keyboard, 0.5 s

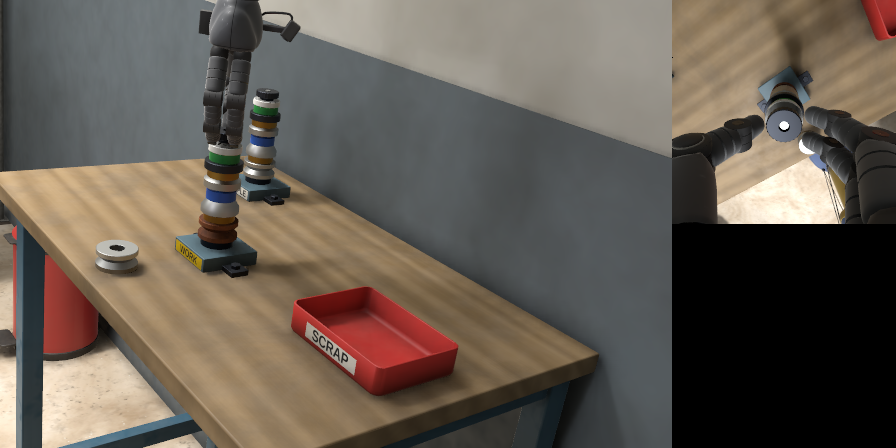R -114 293 1131, 0 100 0, -1 0 -100, 43, tips 0 -33 177, 15 32 178, -15 32 178. Camera 497, 5 35 94, 99 -14 0

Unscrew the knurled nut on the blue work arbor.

> e50
